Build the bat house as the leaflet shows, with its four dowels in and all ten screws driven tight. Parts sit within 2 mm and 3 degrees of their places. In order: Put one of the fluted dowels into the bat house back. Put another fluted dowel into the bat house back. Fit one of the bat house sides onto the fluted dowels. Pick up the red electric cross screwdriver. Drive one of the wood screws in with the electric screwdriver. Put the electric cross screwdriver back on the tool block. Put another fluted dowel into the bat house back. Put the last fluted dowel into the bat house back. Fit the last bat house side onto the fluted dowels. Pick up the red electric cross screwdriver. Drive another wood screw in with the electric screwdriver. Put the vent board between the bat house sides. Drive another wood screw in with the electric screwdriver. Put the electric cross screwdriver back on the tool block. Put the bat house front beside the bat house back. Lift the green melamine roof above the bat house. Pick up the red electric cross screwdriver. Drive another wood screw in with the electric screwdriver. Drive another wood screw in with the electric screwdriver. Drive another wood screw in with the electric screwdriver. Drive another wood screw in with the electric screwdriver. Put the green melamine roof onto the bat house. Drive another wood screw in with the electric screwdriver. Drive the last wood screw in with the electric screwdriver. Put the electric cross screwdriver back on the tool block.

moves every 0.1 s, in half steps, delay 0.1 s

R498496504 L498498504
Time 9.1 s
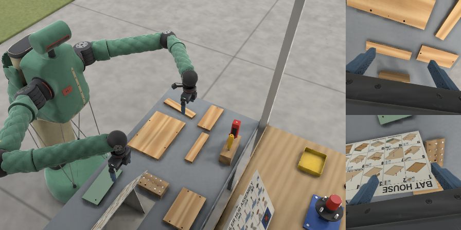C545 R443828484500600500545500589110e318790469 L525839605500600500545500589110e493802727

R500494504 L500494504
R500488502e518494501 L500488502e503498486
R500478502e518482501 L498478502e503488486
R498468504e516472501 L498468502e503476486
R498460504e516466501 L498460504e503470486
R498452504e518458501 L500452504e503462486
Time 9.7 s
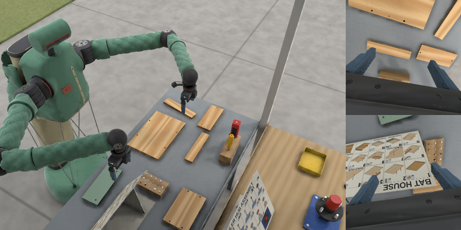C545 R443824484500600500545500589110e318786469 L525836605500600500545500589110e493798726

R500444504e518454501 L500446504e503458484
R500438504e520450503 L500440502e503454484
R498442502e518454503 L498444502e503458484
R498446502e518458501 L498448502e503460484
R498452502e518458501 L498454504e503462486
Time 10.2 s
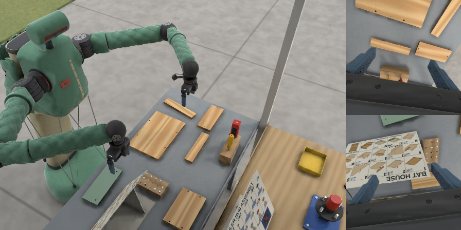C545 R443809484500600500545500589110e318772469 L525821605500600500545500589110e493783726

R500452504e518456501 L498454504e503462486
R500452504e518456501 L500452504e503460486
R500450504e518454501 L500450502e503458484
R498448504e518454501 L498450502e503458484
R498448504e518454501 L498450502e503460484
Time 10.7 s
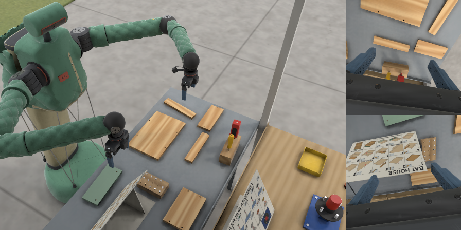C545 R443799484500600500545500589110e318762469 L525810605500600500545500589110e493774726

R498448504e518454501 L498450504e503460484
R500448504e520454501 L500450504e503458484
R500446504e520454501 L500448504e503458484
R500448504e520454501 L500446504e503458484
R498450504e518454501 L498450504e503458484
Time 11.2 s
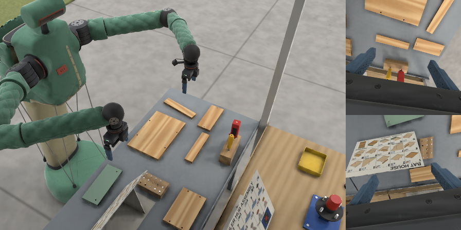C545 R443786484500600500545500589110e318749469 L525798605500600500545500589110e493761727

R498450504e518454501 L498450504e503458484
R498448502e520454501 L498450502e503458482
R500444502e520452503 L498446502e503456482
R500452504e520456501 L498454504e503462484
R498454506e520458501 L500454504e503464484
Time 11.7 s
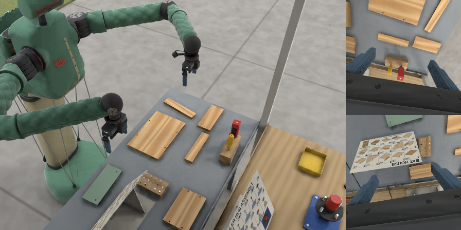C545 R443774484500600500545500589110e318737469 L525785605500600500545500589110e493749727

R498450504e520456501 L500452504e503460482
R498452504e520456501 L498452504e503462482
R500458504e520458501 L498460504e503464484
R500468504e520466501 L498470504e503472484
R498480504e520480501 L500480504e503484484
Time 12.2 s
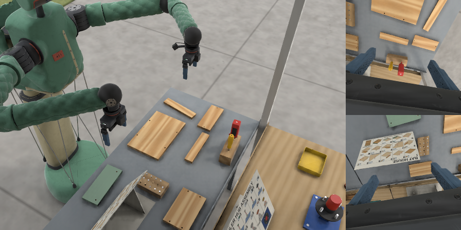C545 R443763484500600500545500589110e318725469 L525774605500600500545500589110e493737727

hold
R500494504
hold
hold
R498494504
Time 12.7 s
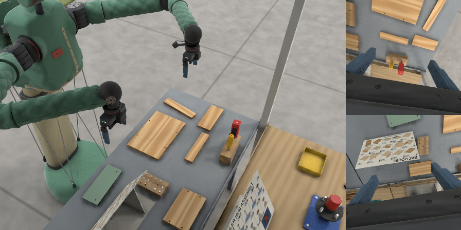C545 R444761484500600500545500589110e318723469 L525772605500600500545500589110e493735727

hold
B502501500
B504502499
B508504499
B512506498
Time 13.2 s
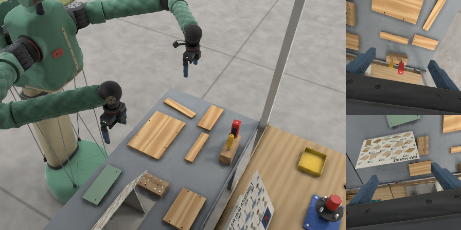C545 R444760484500600500545500589110e320722469 L526772604500600500545500589110e495735727

B515508498
B518510497
B520511497
B523512497
B525513497
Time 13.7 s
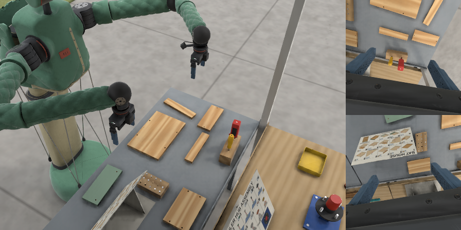C545 R453761483500600500546500589110e326722469 L536773603500600500546500589110e503735725

B527514496
B528514495
B529515495
B529515496
B529515496
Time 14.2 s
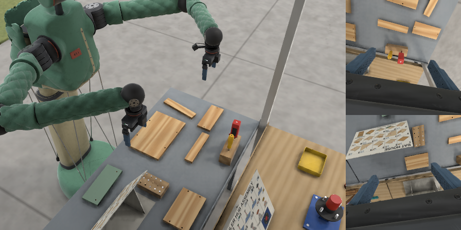C545 R468761481500600500548500588110e342722469 L552772599500600500548500588110e523735722

B528514496
B527514496
B525513496
B522512497
B519510497
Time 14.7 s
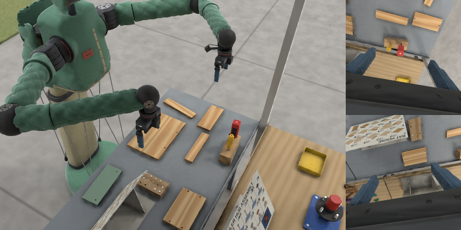C545 R479760479500600500549500587110e351722468 L565772596500600500549500587110e536734720

B517509498
B514508498
B511506498
B507503499
hold
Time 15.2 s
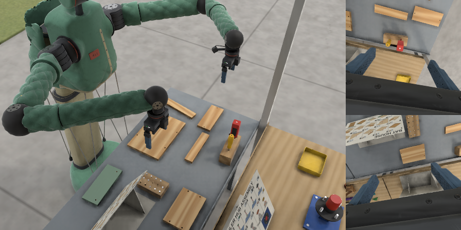C545 R486760478500600500549500587110e359723468 L573772594500600500549500587110e546734718

hold
hold
hold
hold
hold
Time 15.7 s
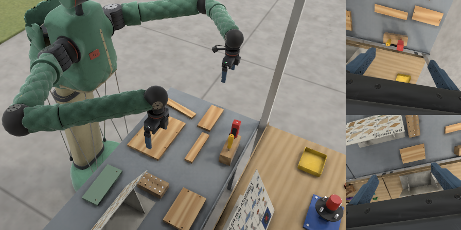C545 R486760478500600500549500587110e360722468 L573772594500600500549500587110e547734718

L492508496500500500460
L479518485500500500460
R496496504 L458538465500500500460
L441556450
L428572438e506536432
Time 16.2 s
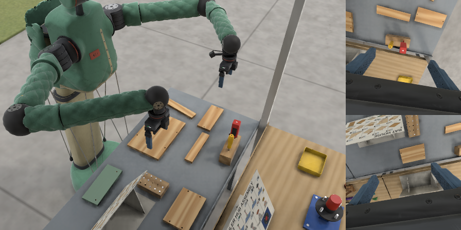C545 R486760478500600500549500587110e360723468 L568778589500600501549500587110e547737715

L424578433e504538430
L422580431e501538422
L422582431498500500460e499548420
L420582429498500500460e495548414
Re520496501 L420578429498500500460e495544412
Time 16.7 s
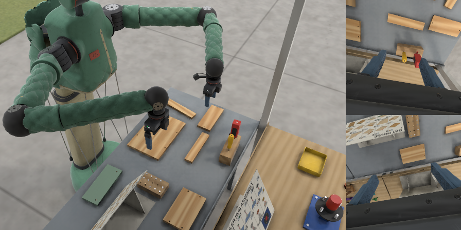C545 R486760478500600500549500587110e360723468 L547801568500600500549500587059e548747696

L420580431500500500463e491548409
L420578429e485550407
L420584431e481558409
L422580431e477554409
L422580431e473550408
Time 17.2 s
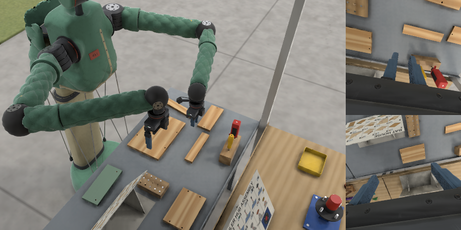C545 R486760478500600500549500587110e360722468 L529820551500600501549499587022e546756679

L420582429e468554404
L424576431498500500500e463556408
L424578431e457558405
L420582429e451562405
L422578431e447558407
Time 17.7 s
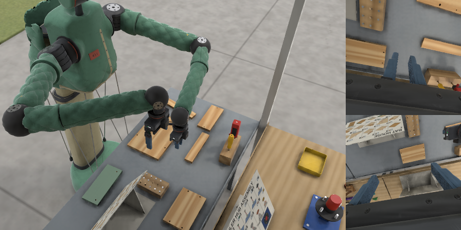C545 R486760478500600500549500587110e360722468 L509842532500600501549500587022e538768657

L420582429e440558402
L422580429e435558408
L424580433e429562408
L430578438e429560418
L450572457e439554438
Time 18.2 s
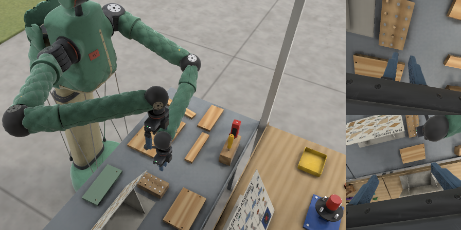C545 R486761478500600500549500587110e360722468 L489864513500600501549499587022e525781635

L469568476e452548459
L488550493e467536474
L496530500
L500512502
hold
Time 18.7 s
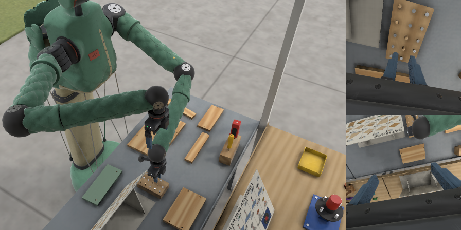C545 R486760478500600500549500587110e361722468 L484878508500600500549500587022e516790627

hold
hold
hold
hold
L502496506
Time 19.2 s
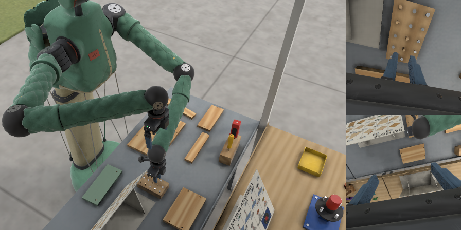C545 R486760478500600500549500587110e360722468 L483878508500600500549500587022e516790626

L502494506
L500494506
L498494504
hold
hold
L500512502
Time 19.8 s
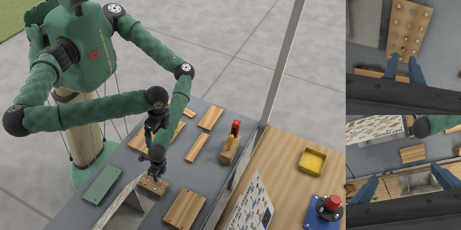C545 R486760478500600500549500587110e361722468 L484878508500600500549500587022e517790627

L502530502500502500500
L500548502
L500554502
L500546502e473532484
L500532504e479522487
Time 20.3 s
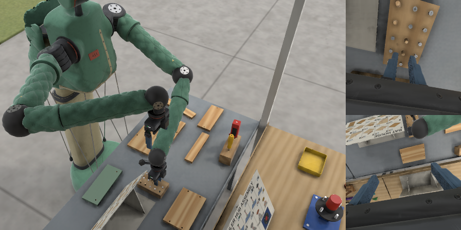C545 R486760478500600500549500587110e361722468 L484889508500600500550500587022e513797626

L500512502e483512487
hold
hold
L500498504
hold
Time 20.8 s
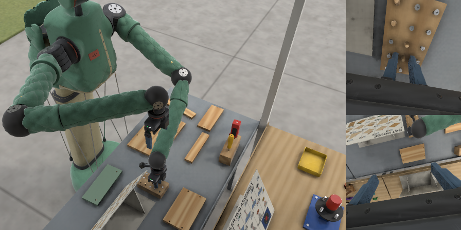C545 R486760478500600500549500587110e361722468 L484892508500600500550500587022e513797626

hold
L500496502500500500477
hold
hold
hold
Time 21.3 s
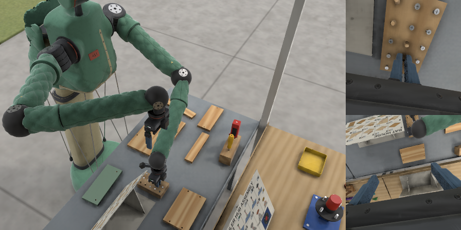C545 R486761478500600500549500587110e361722468 L484892508500600500550500587006e513797626

L498488504
L498474504
L501454510
L507438522
L515442553500498500500e536474534
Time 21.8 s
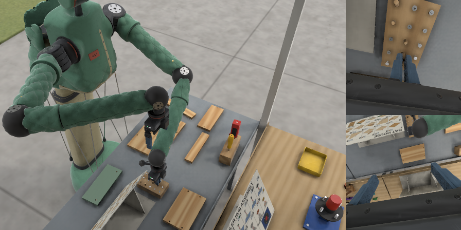C545 R486761478500600500549500587110e361722468 L485884510500600500550500587006e516794628

L525466592500496502500e552484565
L535486622500494502500e563494594
L536494632500494502500e558500600
L534496632502494500500e552498601
L534496632502492500500e548498607
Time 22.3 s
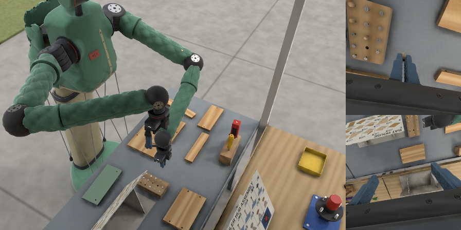C545 R486760478500600500549500587110e361722468 L491880535500600499547501588006e530790648

L534496632502492500500e542498609
L536496632502494500500e539494616
L536496632502494500500e533492614
L536496634500494500500e529490620
L538494634500494500500e523488622
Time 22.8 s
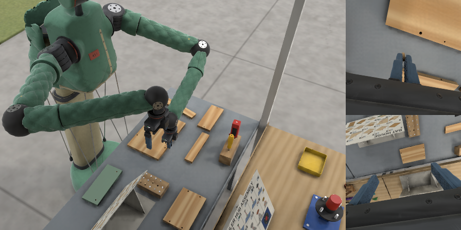C545 R486761478500600500549500587110e360722468 L500879568500600500541500591006e541787679

L534496632502494502500e515490619
L534498630502494502500e509488617
L535498628502494500500e505484618
L530510608500494500500
L519530579
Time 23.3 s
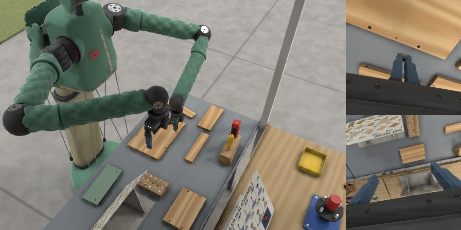C545 R486760478500600500549500587110e360722468 L509879601500600500536500593006e545782712

L511542547502498500500
L505536522
L502522506
hold
hold
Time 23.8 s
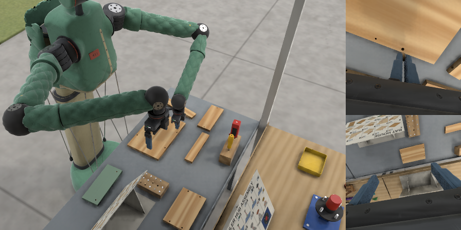C545 R486761478500600500549500587110e360722468 L511887609500600500535500594006e543785723

R498494506
hold
L498500502498500500500
L498504502
L498508502
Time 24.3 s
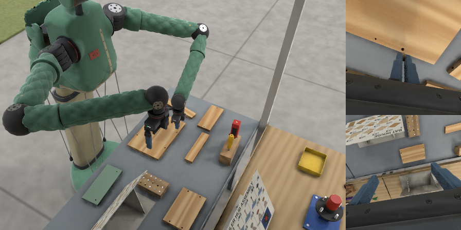C545 R486760478500600500549500587110e360722468 L511887609500600500535500594006e543786723

L498508502500498498500
L498508502
L496508502e501504488
L498510502498500500500e501502488
L498510502e499508490
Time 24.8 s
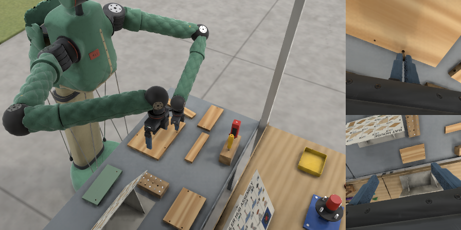C545 R486760478500600500549500587110e360722468 L511890609500600500534500594006e543787722

L500510504e498510494
L498510504
L498510502
L498510502
L500510502
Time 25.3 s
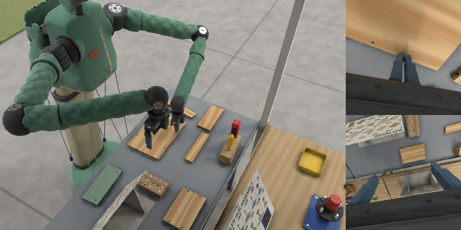C545 R486760478500600500549500587110e360722468 L511893609500600499534501594006e543788722

L498510502
L498512504
L498516504
L498518504
L500494502
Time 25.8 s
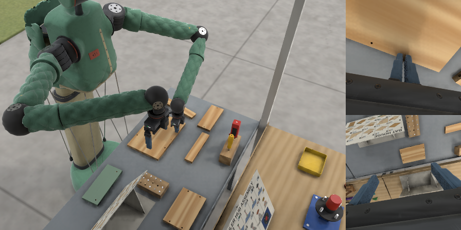C545 R486760478500600500549500587110e360722468 L511895609501600499534501594006e542790721

hold
L500492502
hold
hold
hold
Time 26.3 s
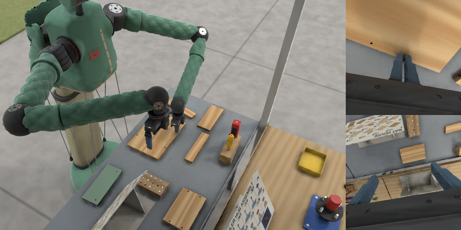C545 R486761478500600500549500587110e360722468 L511895609500600499534501594006e542790722

L498496504500500500517
hold
hold
hold
L500490502
L500474502
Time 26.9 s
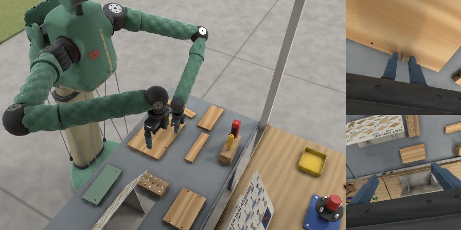C545 R486760478500600500549500587110e360722468 L511894609500600499534501594023e542790722

L498452500
L494432494e509470490
L484430467500502500500e510474463
L472448426500504500500e509488416
L460472395502506500500e505506382
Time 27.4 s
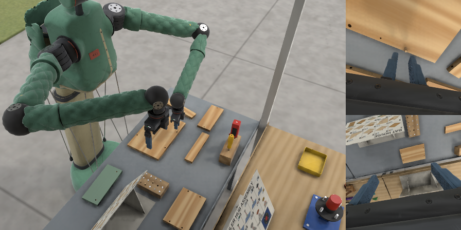C545 R486760478500600500549500587110e360722468 L510882606501600499534501594023e544784720

L457480379500506500500e498510366
L455482377500506500500e490514365
L453480375500506500500e482512363
L453482379500506500500e476512366
L451482377498508500500e470508366
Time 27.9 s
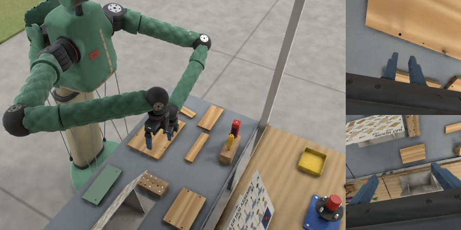C545 R486761477500600500549500587110e360722468 L500877576500600500539500592023e543785689

L453482377498508500500
L453480377500506500500
L455482379500506500500e449510375
L455482377498506500500e443506374
L455480375498506500500e437504376
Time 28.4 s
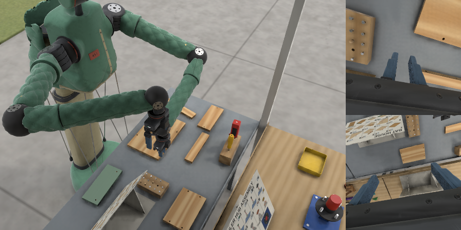C545 R486760478500600500549500587110e360722468 L488873543500600501545499589023e534787656

L455484381498506500500e431508382
L462498400498506500500e434512400
L470522426
L486536461498502498500
L495534486
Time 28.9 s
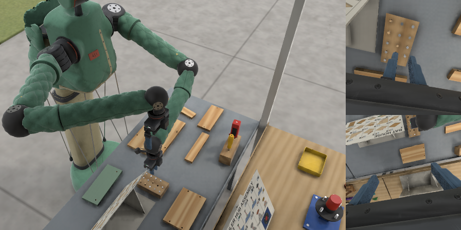C545 R486761478500600500549500587110e361722468 L478873514500600501549500587023e520787631

L500520500
L500508504
L500500502500500500500
hold
hold
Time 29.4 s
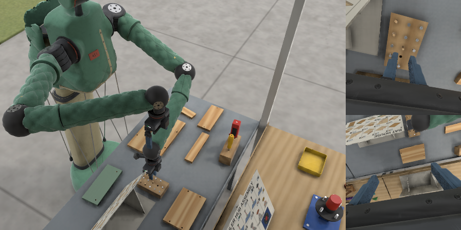C545 R486760478500600500549500587110e361722468 L477878512500600500550500587023e517791628

hold
L500512504
L500530504
L498548504498502500500
L498552502e475534487
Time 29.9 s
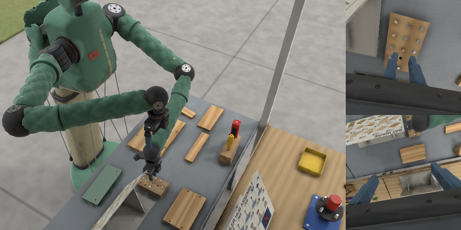C545 R486760478500600500549500587110e361722468 L477881512500600500550500587023e516793628

L498548502e475530485
L498530502500500500500
L498514504
hold
hold
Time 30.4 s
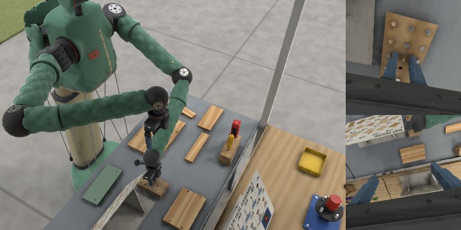C545 R486761478500600500549500587110e361722468 L477892512500600500550500586023e514798628

hold
L500498502500500500477
hold
hold
hold
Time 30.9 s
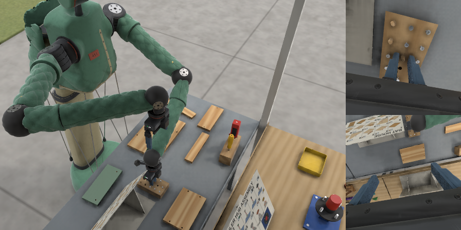C545 R486760478500600500549500587110e361722468 L477892512500600500550500586008e514798628

L498492504
L500480504
L500462506
L503446520
L510436543500502500500e531470524
